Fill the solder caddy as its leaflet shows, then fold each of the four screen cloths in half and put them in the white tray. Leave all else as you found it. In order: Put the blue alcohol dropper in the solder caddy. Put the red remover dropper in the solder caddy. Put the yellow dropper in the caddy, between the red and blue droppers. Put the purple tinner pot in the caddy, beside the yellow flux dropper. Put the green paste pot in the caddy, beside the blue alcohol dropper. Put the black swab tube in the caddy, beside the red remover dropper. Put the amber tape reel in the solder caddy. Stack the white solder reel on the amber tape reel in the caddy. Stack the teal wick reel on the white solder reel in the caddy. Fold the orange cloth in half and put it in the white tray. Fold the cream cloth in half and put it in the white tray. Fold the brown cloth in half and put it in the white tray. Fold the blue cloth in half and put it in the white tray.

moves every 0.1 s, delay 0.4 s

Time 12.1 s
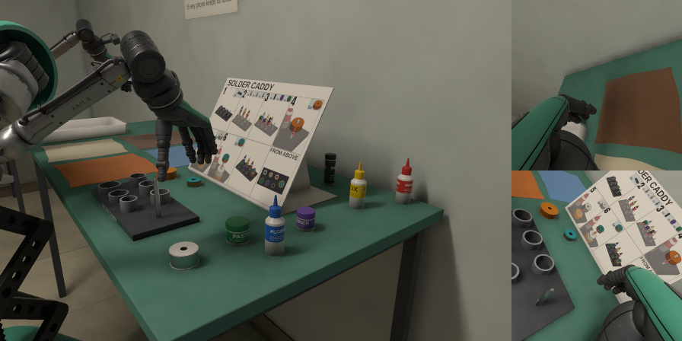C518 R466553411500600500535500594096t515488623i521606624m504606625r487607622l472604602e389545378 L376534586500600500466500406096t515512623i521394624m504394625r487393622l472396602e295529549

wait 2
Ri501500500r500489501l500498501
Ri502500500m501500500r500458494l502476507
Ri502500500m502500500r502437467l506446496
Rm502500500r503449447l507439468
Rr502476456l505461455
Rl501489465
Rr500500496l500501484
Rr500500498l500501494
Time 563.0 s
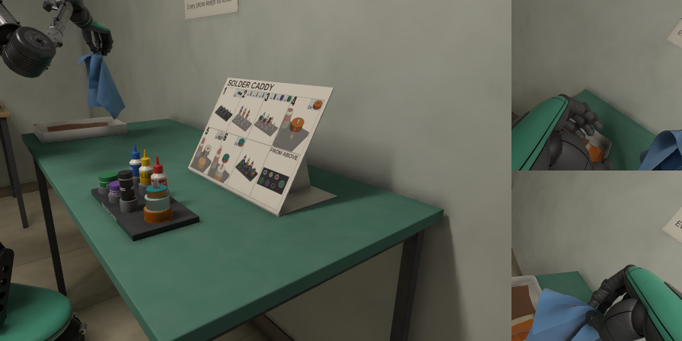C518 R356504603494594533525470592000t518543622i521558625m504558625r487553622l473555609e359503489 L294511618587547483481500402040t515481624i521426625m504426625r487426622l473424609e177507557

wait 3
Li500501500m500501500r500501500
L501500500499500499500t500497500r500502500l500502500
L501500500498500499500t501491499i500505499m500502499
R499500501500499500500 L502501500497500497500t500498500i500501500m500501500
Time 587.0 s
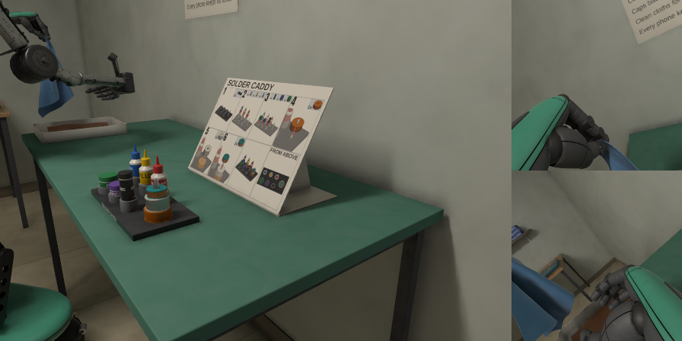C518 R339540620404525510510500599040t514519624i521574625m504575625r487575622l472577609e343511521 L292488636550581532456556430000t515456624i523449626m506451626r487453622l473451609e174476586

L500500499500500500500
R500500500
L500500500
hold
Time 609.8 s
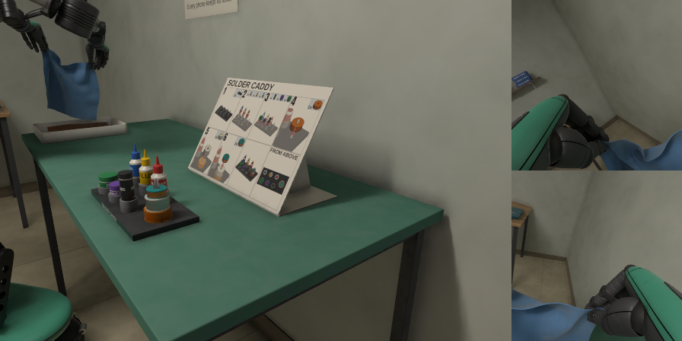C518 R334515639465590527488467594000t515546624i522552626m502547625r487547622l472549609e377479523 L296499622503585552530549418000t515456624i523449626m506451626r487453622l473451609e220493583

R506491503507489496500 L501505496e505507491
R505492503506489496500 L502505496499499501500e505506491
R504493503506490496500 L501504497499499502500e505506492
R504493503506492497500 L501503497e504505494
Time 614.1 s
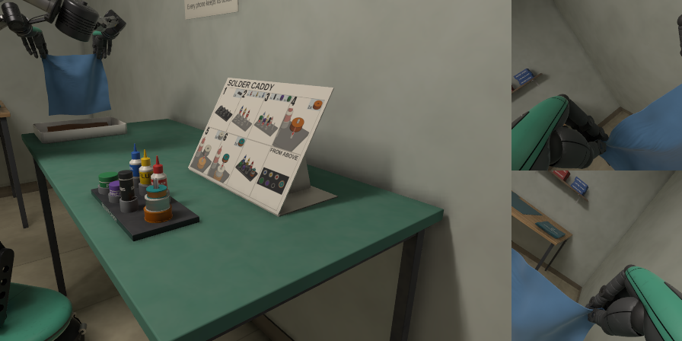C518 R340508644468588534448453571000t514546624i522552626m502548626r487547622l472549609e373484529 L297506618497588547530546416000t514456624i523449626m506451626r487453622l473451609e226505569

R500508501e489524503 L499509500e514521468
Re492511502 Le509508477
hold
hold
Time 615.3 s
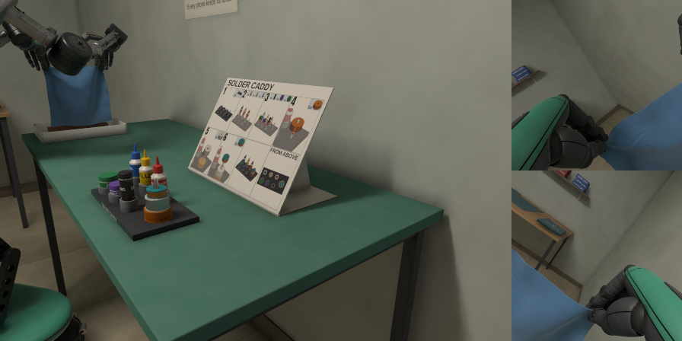C518 R340518644467588534448453571000t514546624i522552626m502548626r487547622l472549609e365504531 L297516618497588547530546416000t514456624i523449626m506451626r487453622l473451609e234524548

R500500499 L501500499
R501501498 L501501498e499499505
R503501497499500499500 L502501496499500499500e498499507
R504502496 L503502494e499499506
R506503494498499498500 L506503491498500499500e501498504
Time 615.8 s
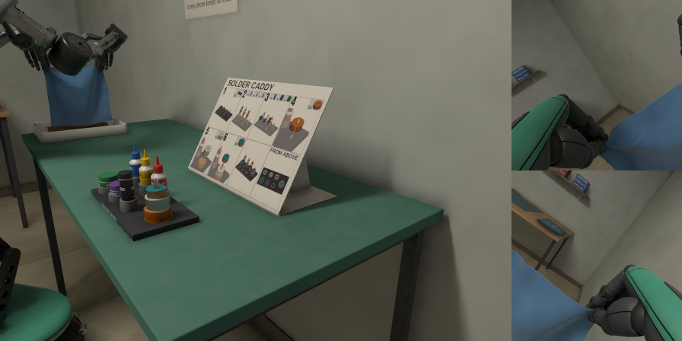C518 R340518643467588534448453571000t514546624i522552626m502548626r487547622l472549609e365504531 L297516618497588547530546416000t514456624i523449626m506451626r487453622l473451609e233524548

R507504492497498498500 L507504490497500498500e502498503
R508503492498498498500 L507503489497500498500e502498502
R508504493498499498500 L507504489497500498500e502499502
R506503494498499498500 L506503491497500498500e502498503
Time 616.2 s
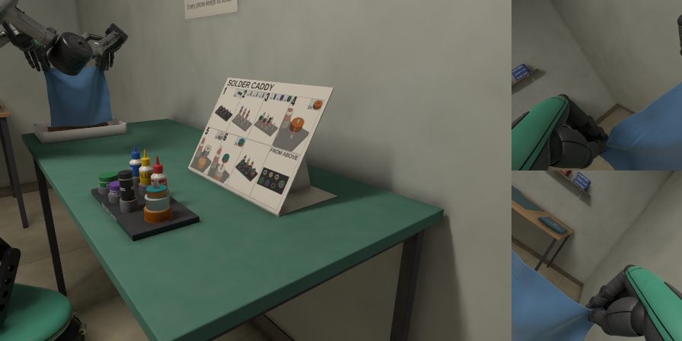C518 R341519642468589533447455572000t514546624i522552626m502548626r487547622l472549609e365504530 L298517616498589546530545416000t514456624i523449626m506451626r487453622l473451609e233524550

R504502495498499499500 L504502492e501498504
R503501497499499499500 L503501495499500499500e500498506
R502501498499500499500 L502501497e499498506
L500501499499500500500e499499504
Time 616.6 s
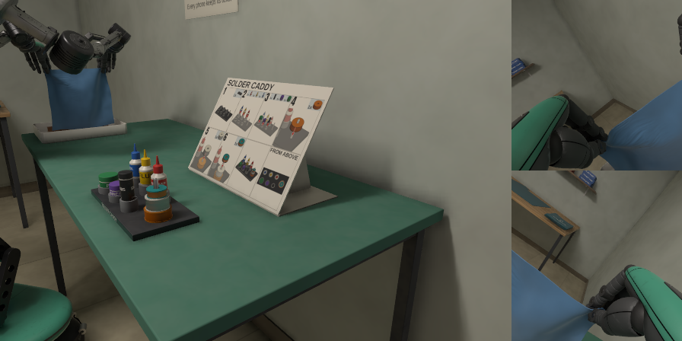C518 R345521639470591529445459572000t514546624i522552626m502548626r487547622l472549609e367503528 L301519611501591543531540414000t515456624i523449626m506451626r487453622l473451609e234523551

hold
hold
R500500500
hold
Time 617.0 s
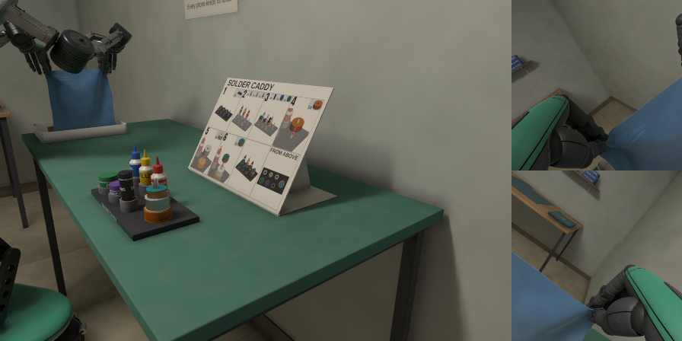C518 R346521637471592527444461573000t514546624i522552626m502548626r487547622l472549609e368502528 L303519609502591541531539413000t515456624i523449626m506451626r487453622l473451609e233522553

hold
hold
hold
hold
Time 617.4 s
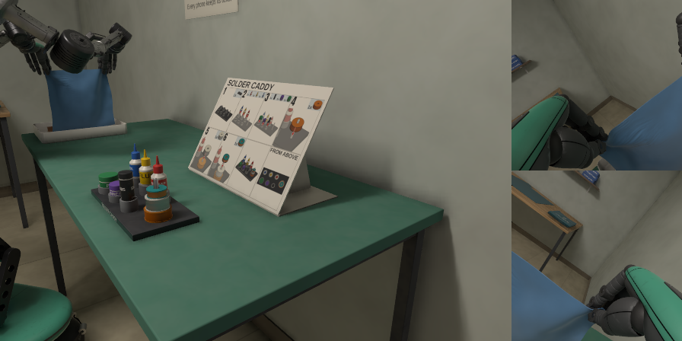C518 R346521637471592527444461573000t514546624i522552626m502548626r487547622l472549609e368502527 L302520609502591541531538413000t515456624i523449626m506451626r487453622l473451609e233522554

hold
hold
hold
hold
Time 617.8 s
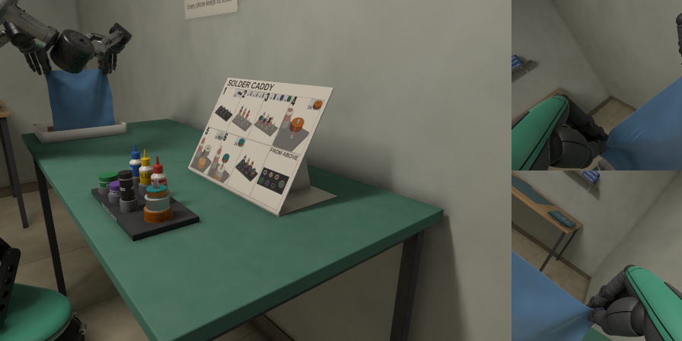C518 R346522637471592527444461573000t514546624i522552626m502548626r487547622l472549609e368502527 L302520609502591541531538413000t515456624i523449626m506451626r487453622l473451609e233522554

hold
R500501500 L500501500
R500502500 L500502499e498499506
R500504500500499500500 L500504499e496498509
R500506500 L499506500e495498508
R500508501 L499508500e495499506
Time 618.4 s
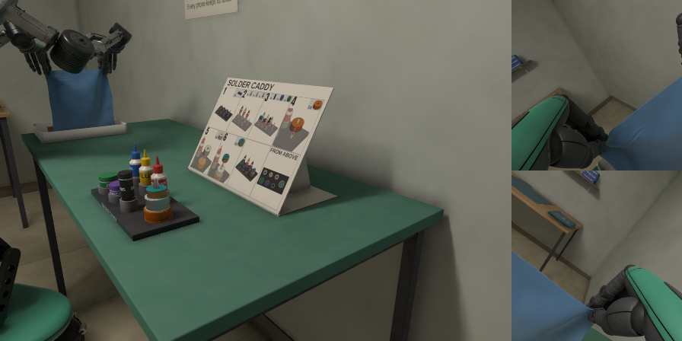C518 R346522637471592527444461573000t514546624i522552626m502548626r487547622l472549609e368502527 L302520609502591541531538413000t515456624i523449626m506451626r487453622l473451609e233522554

R499510501 L499510501500499500500e495499506
R496510504501500501500 L497511504500498501500e494498510
R494510508 L495510507501497502500e493496514
R492509510501500500500 L493509510e492495516
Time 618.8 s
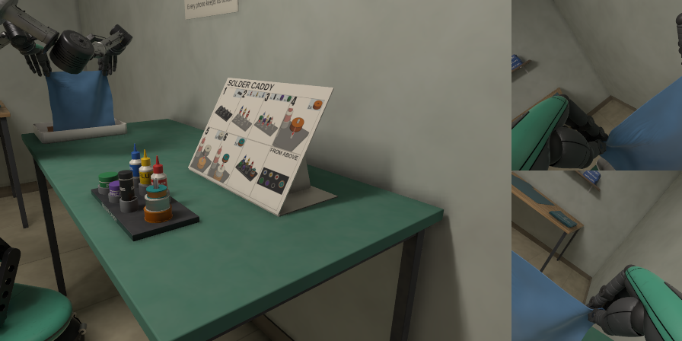C518 R346524637471592527443461572000t514546624i522552626m502548626r487547622l472549609e367503528 L302522609502591541531538413000t515456624i523449626m506451626r487453622l473451609e231522557

R492507510 L492508510500498500500e491494516
R492506510501500499500 L491507510500497500500e491494514
R492507510501500499500 L492507510
R492508509501500499500 L493508510499498500500
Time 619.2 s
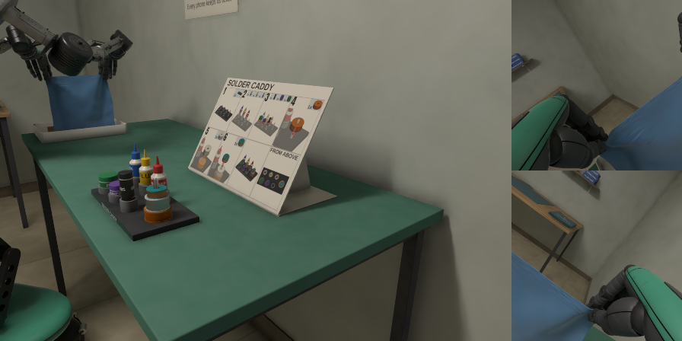C518 R344528640470591527443460572000t514546624i522552626m502548626r487547622l472549609e365505530 L301526611499591542533540415000t515456624i523449626m506451626r487453622l473451609e228520562

R492508509501501499500 L493508510499498501500e497503496
R492508510 L493508509499498501500e497503497
R493508510 L493509509499498501500
R493508509500500499500 L493509509500498501500
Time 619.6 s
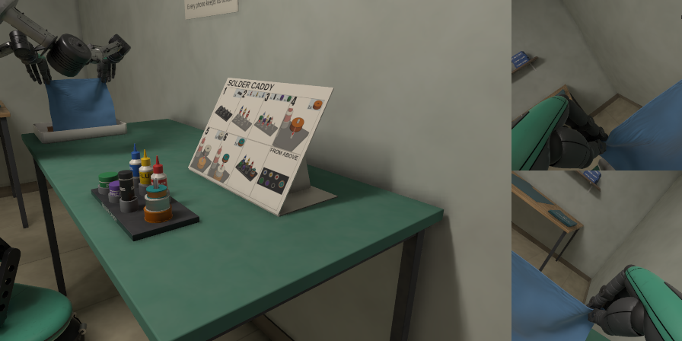C518 R341532644471591528443460571000t514546624i522552626m502548626r487547622l472549609e362505533 L297530616498591542536540416000t515456624i523449626m506451626r487453622l473451609e225519566

R494509509 L493509510499498501500
R493509509500500498500 L493509509499498501500
R493509509 L494510509499498500500
R493509509 L494510509499498500500
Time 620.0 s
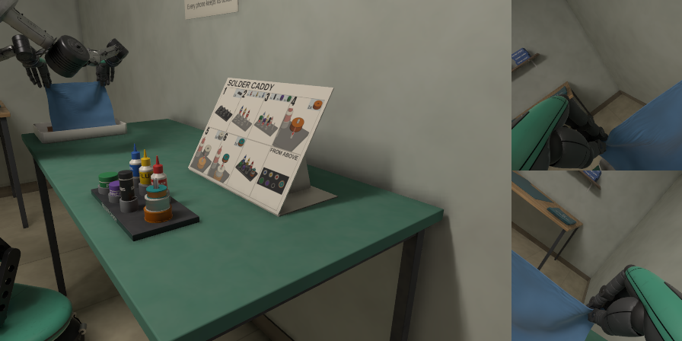C518 R338535648472591529443460572000t514546624i522552626m502548626r487547622l472549609e359506537 L294533620495591541538539416000t515456624i523449626m506451626r487453622l473451609e224520565

R494509509499501499500 L494510509
R494510509 L493510509499499500500
R494510509499501499500 L493510509498499499500
R494510509499500498500 L493510509498500499500
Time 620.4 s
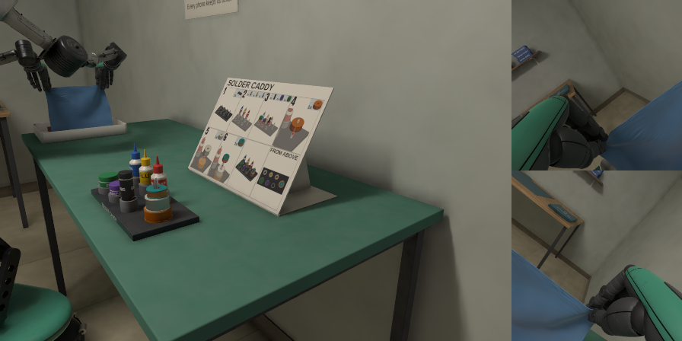C518 R335540652473592529442461572000t514546624i522552626m502548626r487547622l472549609e355506541 L292538624494592539540538417000t515456624i523449626m506451626r487453622l473451609e223520565

R494509509498500498500 L494510509498500499500e493498506
R494509508 L494510509e493497507
R494509509499501499500 L494509509499500499500
R494510510499500499500 L493509509498500499500
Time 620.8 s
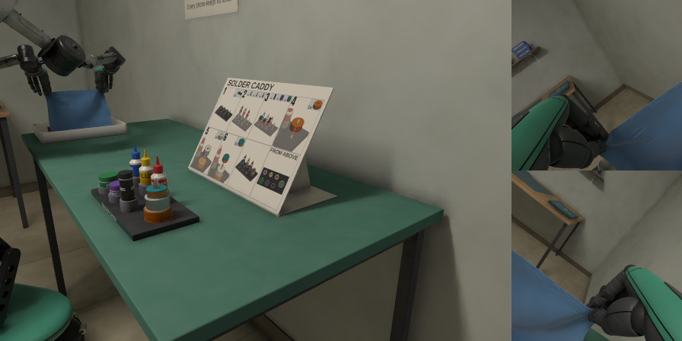C518 R333544655474593527443463573000t514546624i522552626m502548626r487547622l472549609e353505544 L289542628493592537541537417000t515456624i523449626m506451626r487453622l473451609e221520565

R494509510499500498500 L493509510498500499500
R494510508499500498500 L494510509498500499500
R496511506499500498500 L495512505
R499512503499500499500 L498513501499499499500
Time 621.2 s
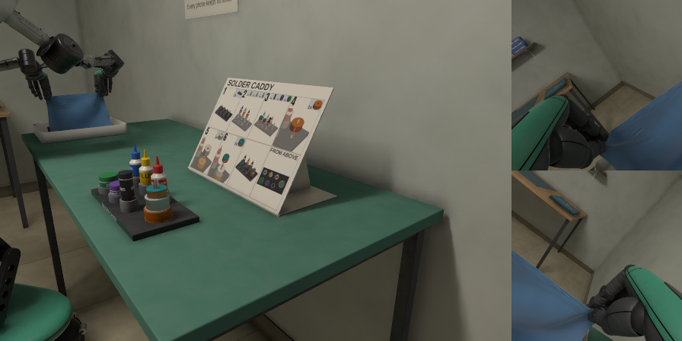C518 R330549660476594525442466574000t514546624i522552626m502548626r487547622l472549609e348503551 L286547632495593535542534416000t515456624i523449626m506451626r487453622l473451609e218520567

R501512499 L501512498
R504511494 L505511494
R506510491 L507510490
R507510490 L507510489
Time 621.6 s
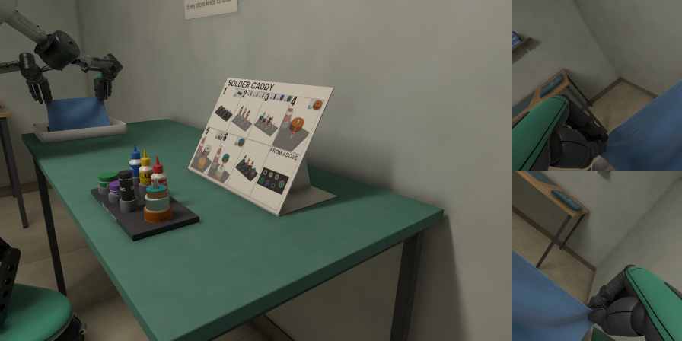C518 R328553663478595523441468575000t514546624i522552626m502548626r487547622l472549609e343501555 L284551635496594533542531415000t515456624i523449626m506451626r487453622l473451609e217520567

R507510490 L507509489501500500500
R507509490501499501500 L507508490502500501500
R507508491502499502500 L507509490
R507509490 L507509489501499501500
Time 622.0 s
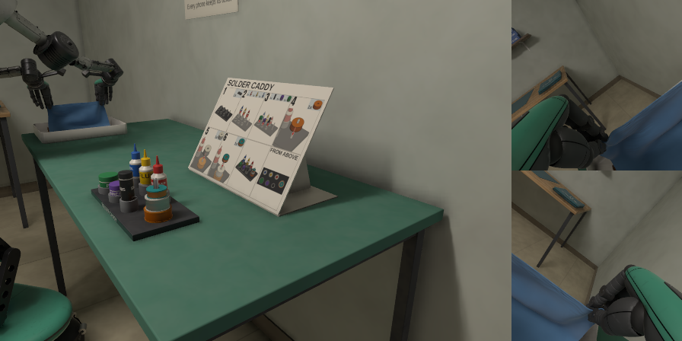C518 R329558660478595523442468575000t514546624i522552626m502548626r487547622l472549609e344503553 L286556632496595532543531415000t515456624i523449626m506451626r487453622l473451609e218521565

R506509490501500501500 L507509489501499501500
R506508491 L506508491501500501500
R505507493501500501500 L505507492501500501500
R504506495501499500500 L504506493
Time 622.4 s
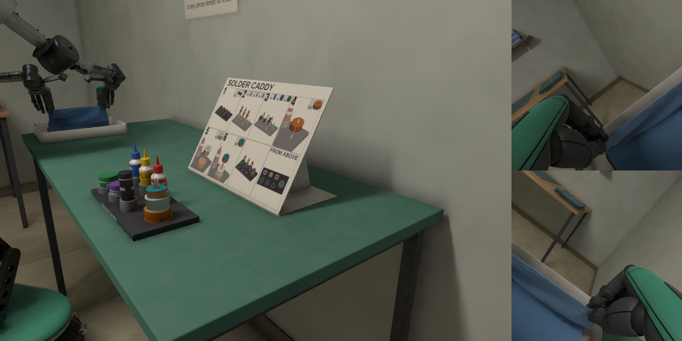C518 R332562657477594524441467574000t514546624i522552626m502548626r487547622l472549609e345505550 L289560629495594534542533416000t515456624i523449626m506451626r487453622l473451609e220522563

R503505496501499500500 L503505495
R502503497 L502503497500499500500
R501502498 L501502498
R501501499
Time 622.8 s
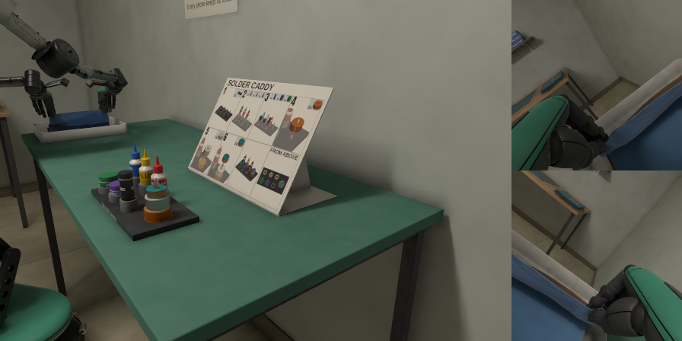C518 R335566653475593526442465573000t514546624i522552626m502548626r487547622l472549609e346508546 L292564624494593536542535416000t515456624i523449626m506451626r487453622l473451609e224522560

L500500499
hold
hold
hold
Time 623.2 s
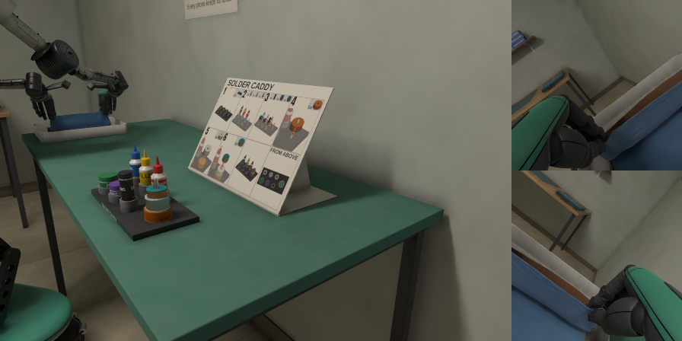C518 R335567652475593526441464573000t514546624i522552626m502548626r487547622l472549609e347508546 L292565623493593536543535417000t515456624i523449626m506451626r487453622l473451609e225522560

R500500499 L501501499e499497505
R501501499 L501502498501501501500e500496508
R503504497501500500500 L502504498501501502500e502496506
R504507496502500500500 L504507496500501502500e505497504
R505510495502500501500 L506509493500501503500e507496504
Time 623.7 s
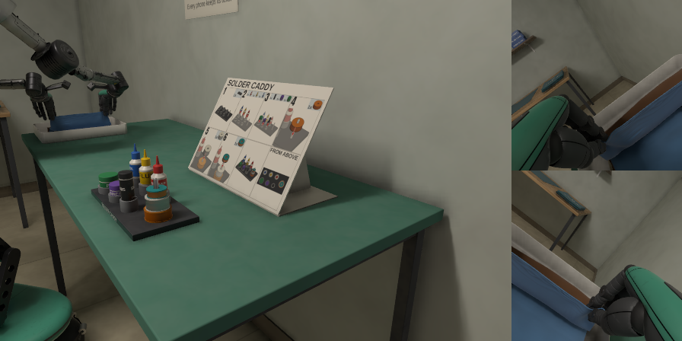C518 R335567651475593526441464573000t514546624i522552626m502548626r487547622l472549609e347508546 L292565623493593536543535417000t515456624i523449626m506451626r487453622l473451609e225523560

R506511494503500501500 L507511492501501503500e509495505
R507512493503500500500 L508512492502501503500e511494505
R507513493503500500500 L507512492e511494504
R505510495 L506510493501500501500e510495502
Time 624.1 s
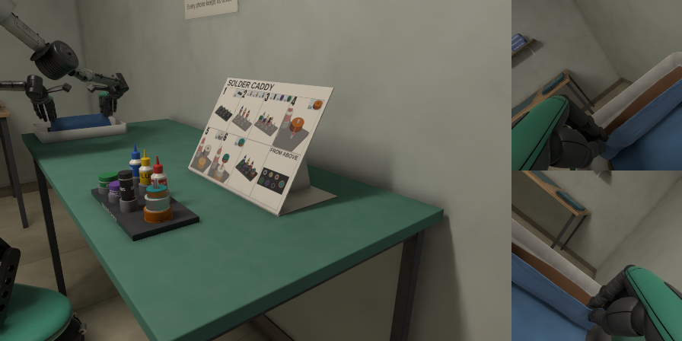C518 R337570650475593528442463572000t514546624i522552626m502548626r487547622l472549609e346509545 L294568622491593537541537417000t515456624i523449626m506451626r487453622l473451609e226520563

R504507496502499501500 L504508495501500501500e509496501
R503505497 L503505496500500501500e507497501
R502503498 L502503498500500501500e504497502
hold
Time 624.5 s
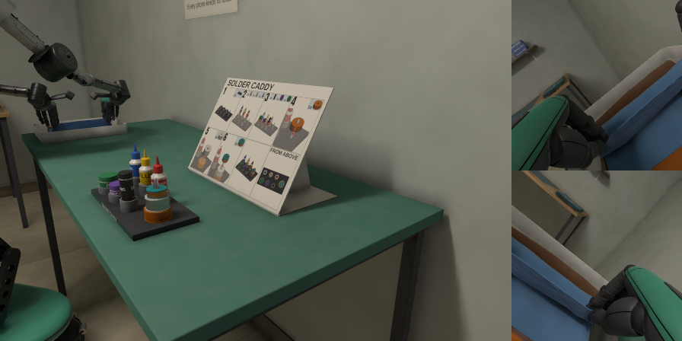C518 R339575647474591532442459571000t514546624i522552626m502548626r487547622l472549609e346510544 L297573618489591539539541417000t515456624i523449626m506451626r487453622l473451609e231518564

hold
hold
hold
R502500499 L501500498
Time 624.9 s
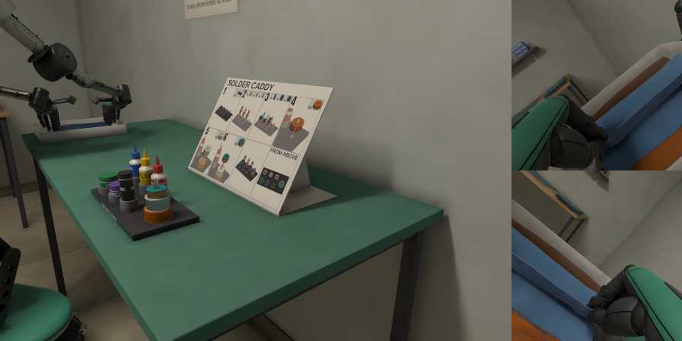C518 R340577646473591533442458569000t514546624i522552626m502548626r487547622l472549609e345510544 L298575617487591540538542418000t515456624i523449626m506451626r487453622l473451609e233517565

R503501498501501499500 L502501496e503497502
R503501497500501499500 L502501495499500500500e503496504
R502501497t505532482i496479490 L501501497t505468483e502497503
Rt504521489i497486493m502495496r500505500l499505501 Lt503479489i497513494m499505496r500495500l498495501e501499502
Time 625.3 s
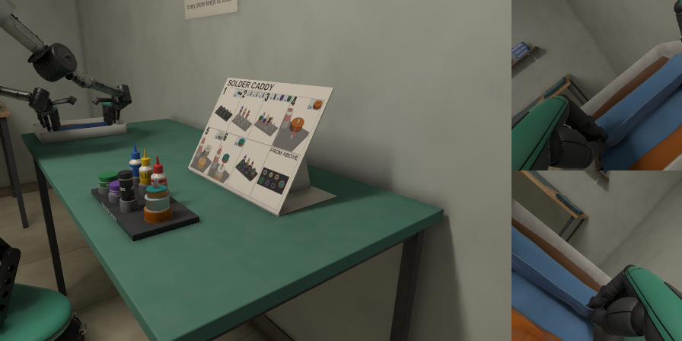C518 R340577646473591532442458570000t514546624i522552626m502548626r487547622l472549609e345510544 L298575617487591540538542417000t515456624i523449626m506451626r487453622l473451609e233517565

R501500499t502498498i499501498m502508499r500510500l499512501 L500500499t501501498i498497499m499491500r500488500l498486501
Rt502485500i499513499m501515500r500517500l500518500 Lt500518501i499488500m499484500r500481500l499484501
Rt502480501i500515500m501516501r500515500 Lt501520501i499485499m499487500r500484501l501485500
Rt501479501i500514499m502514500r500511500l501506499 Lt501518501i499486499m499487499r500491500l502493499
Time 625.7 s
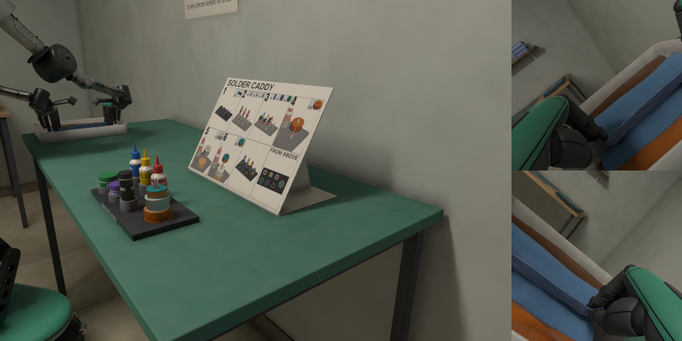C518 R341577645474591533442458570000t514546624i523552626m502548626r487547622l472549609e346511543 L299576616487591539538541417000t515456624i523449626m506451626r487453622l473451609e234516566

Rt499490501i500506500m501506500l501504499 Lt500507500i499494499m500494499r500496500l501495499
Rt499498500i500501500 Lt500501500i500499500m500497500
Ri500498500 L500500500500500499500
R500500499499500499500 L501499500499500499500
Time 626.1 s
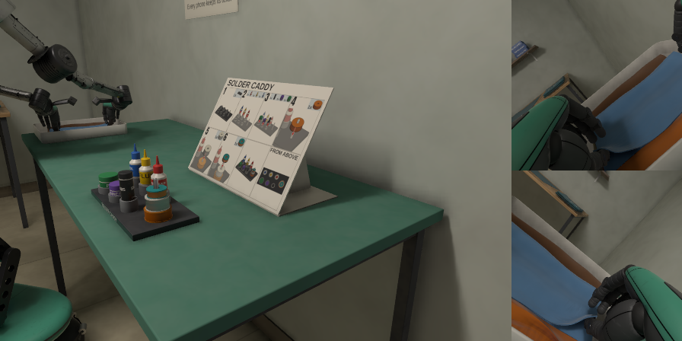C518 R342577645474591533442458570023t516528624i521567625m504566625r487566622l472567610e346511542 L299576615487591539538541417024t515473624i521433625m504436625r487434622l472433609e234516566

R501499498497500498500i500499500 L501499499497500498500
R502498497495500497500 L502499497495500496500
R503497496494500495500 L503498496494500495500e494498506
R503495495492500494500 L503494495492500494500e492495512
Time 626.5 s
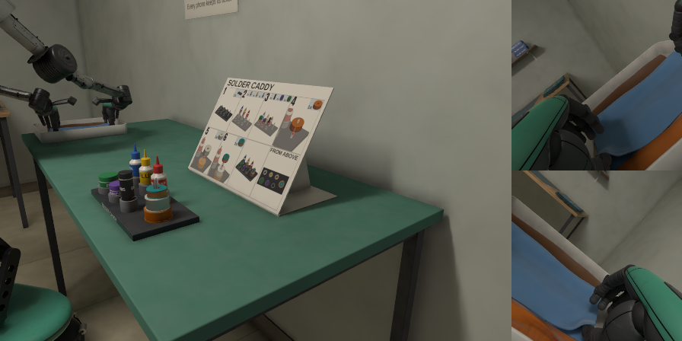C518 R342578645475591532442459570027t515526624i521568625m504568625r487568622l473570609e346511542 L299576615488591539538540417027t515474624i521432625m504433625r487432622l472430609e234516566

R503491495491500493500 L503490496491500493500e490493515
R502487496492501494500 L502487498492501494500e489493516
R502485497494501496500 L500485499494501495500e489494513
R501484497496501497500 L499484500496501496500
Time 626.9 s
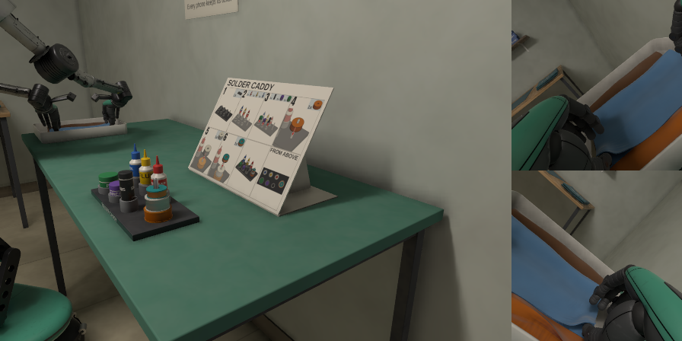C518 R343577643481595524439470574026t515526624i521567625m504568625r487568622l473570609e349511540 L301575613495595530541530414027t515474624i521432625m504433625r487432622l472430609e231515569

R500483498497501498500 L500483501497502497500
R500484498497501498500 L499484501498502497500
R500483500497502498500 L498484501498501497500
R501483500497502499500 L498484502498501498500
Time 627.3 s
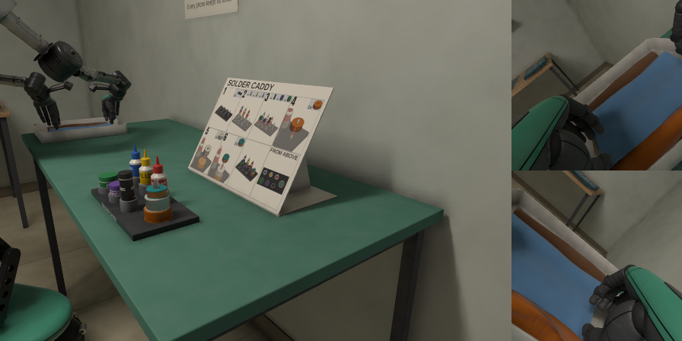C518 R344570641488598515439481577026t515526624i521567625m504568625r487568622l473570609e354509538 L301569612503598521542518411027t515474624i521432625m504433625r487432622l472430609e226513574

R500484500497501499500 L498484503498501498500
R500485499497501499500e508493500 L498484503498501498500
R499484500498502499500 L498484503498502498500
R499485501498502499500 L497485504498502499500
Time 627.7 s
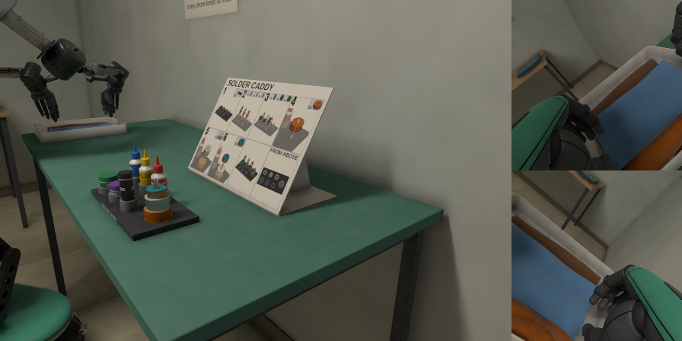C518 R345563641491599511440486579026t515526624i521567625m504568625r487568622l473570609e357508537 L301562613507598518540514409027t515474624i521432625m504433625r487432622l472430609e223512576

R499487500 L497487503498501499500
R499489500499501500500 L498490502
R500491501499501500500 L498492503
R500494501499501500500 L499494502500501499500
